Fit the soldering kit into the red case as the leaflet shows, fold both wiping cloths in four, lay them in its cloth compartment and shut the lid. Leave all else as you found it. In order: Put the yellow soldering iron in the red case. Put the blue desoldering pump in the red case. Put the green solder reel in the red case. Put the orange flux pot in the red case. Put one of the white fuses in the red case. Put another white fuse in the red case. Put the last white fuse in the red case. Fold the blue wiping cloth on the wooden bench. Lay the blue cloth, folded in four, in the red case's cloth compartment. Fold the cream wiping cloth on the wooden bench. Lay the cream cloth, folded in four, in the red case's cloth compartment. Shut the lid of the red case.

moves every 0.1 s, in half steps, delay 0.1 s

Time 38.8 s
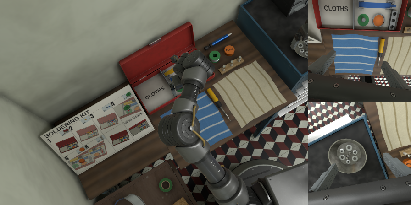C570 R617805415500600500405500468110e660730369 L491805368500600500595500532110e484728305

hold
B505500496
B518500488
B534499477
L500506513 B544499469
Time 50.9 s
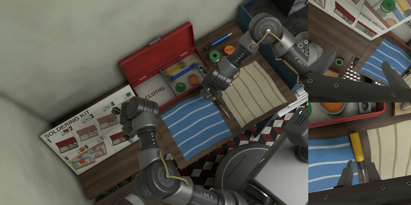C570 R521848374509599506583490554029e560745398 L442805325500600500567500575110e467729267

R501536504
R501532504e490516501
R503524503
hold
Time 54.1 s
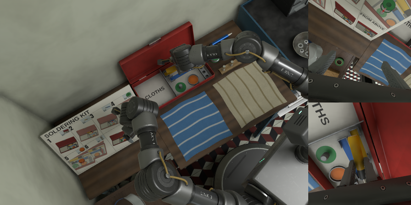C570 R477843415489597522458476587021e545764388 L442805325500600500567500575110e467729267

R491534508e494534505
R499520501
R500506500500500500500
R501500499
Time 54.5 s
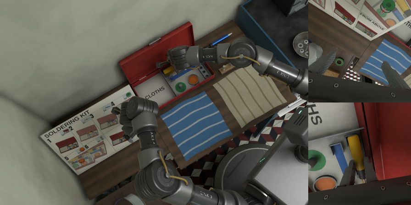C570 R475849417487597522452474584021e544769389 L442805325500600500567500575110e467728267

hold
hold
R501504501
R503508500
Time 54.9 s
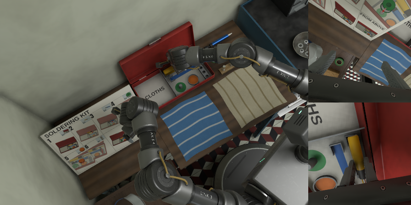C570 R475849417487597522452474584021e544769389 L442805325500600500567500575110e467729267

R503512500
R500512500
R500510500
R501510499
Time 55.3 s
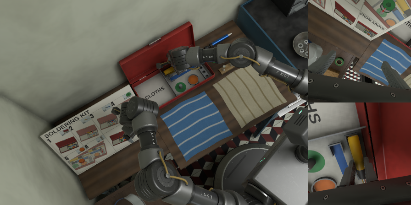C570 R475852417487597522452474584021e544771389 L442805325500600500567500575110e467729267

R501510499e500518506
R500510500
hold
hold
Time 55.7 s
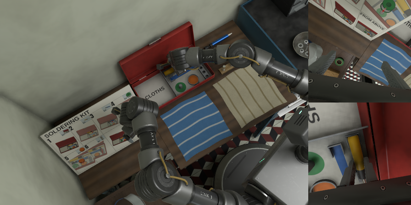C570 R475854417487597522452474584021e543773390 L442805325500600500567500575110e467728267

R500500500500500500510
R500500500500500500506
hold
hold
hold
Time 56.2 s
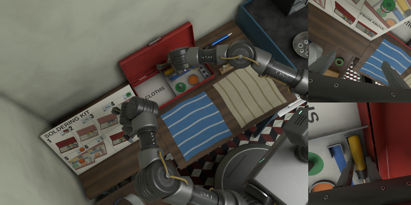C570 R475854417487597522452474584031e543774390 L442805325500600500567500575110e467729267

R501500499
hold
hold
R501488499
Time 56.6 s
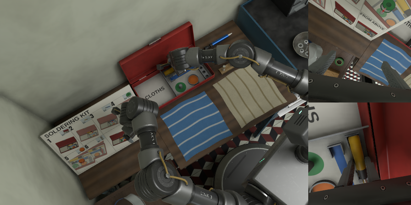C570 R475854417487597522452474584027e543773390 L442805325500600500567500575110e467729267

R506474495
R522456494
R541446498499500499500
R571458514495500497500
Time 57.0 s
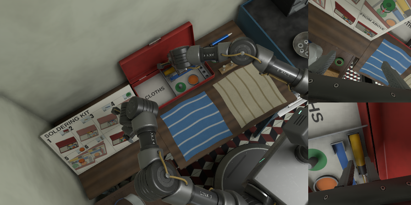C570 R477849416487597522452474584027e546769392 L442805325500600500567500575110e467729267

R598480528492500497500
R610496539492500497500
R611500543493500495500
R606500550492500494500
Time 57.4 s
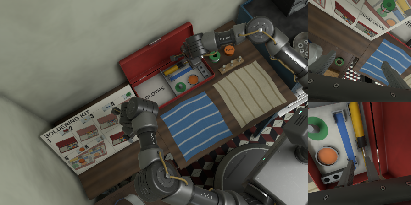C570 R498844422489598518451479585027e567759413 L442805325500600500567500575110e467729267

R599500559492500494500
R589502573492500494500
R579502582492500494500
R561504580493500495500
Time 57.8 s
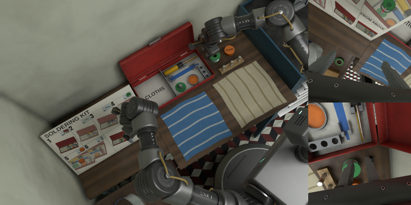C570 R517843433492599513451485586027e581759422 L442805325500600500567500575110e467729267

R547508571495500497500
R529512544
R514516522
R504512507
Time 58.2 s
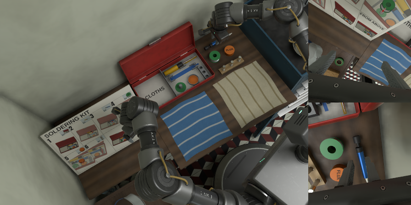C570 R527845448495599509450490586027e588761426 L442805325500600500567500575110e467729267

hold
R500500500
hold
R500500500
R499510501
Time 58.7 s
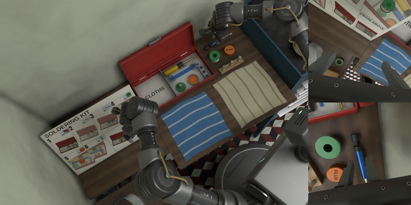C570 R528847449495599509450489586027e588762427 L442805325500600500567500575110e467729267

R497522503
R497532503
R496536504500498500500
R497534503
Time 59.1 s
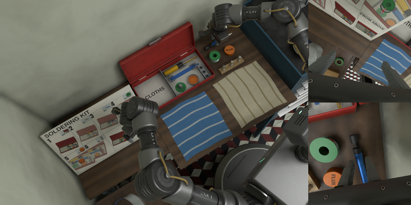C570 R527852449495599509450489586027e587764427 L442805325500600500567500575110e467729267

R499524501
R500512500
hold
hold
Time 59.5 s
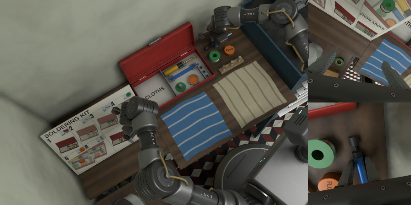C570 R527856450495599509450490586027e586768427 L442805325500600500567500575110e467729267

R500500500500500500486
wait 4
R500500500500500500493
R500500500500500500504
hold
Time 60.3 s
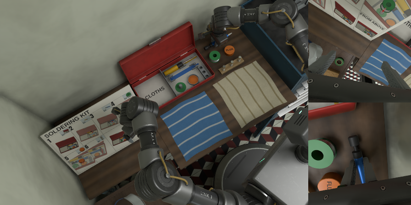C570 R527856450495599509450490586019e586768427 L442805325500600500567500575110e467729267

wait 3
R501488499e500488497
R501474499e502480496
R497452497e500468492
R492434488
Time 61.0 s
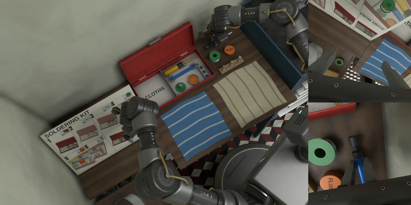C570 R527851450495599509450489586019e587764427 L442805325500600500567500575110e467729267

R478432463
R461444438501500501500
R448468421504502502500
R441490410
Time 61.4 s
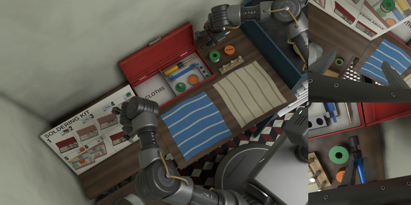C570 R521840440494599510450488586019e584757423 L442805325500600500567500575110e467729267

R434500408503500500500
R430500412501500501500
R424500421503500503500
R416500430503500503500
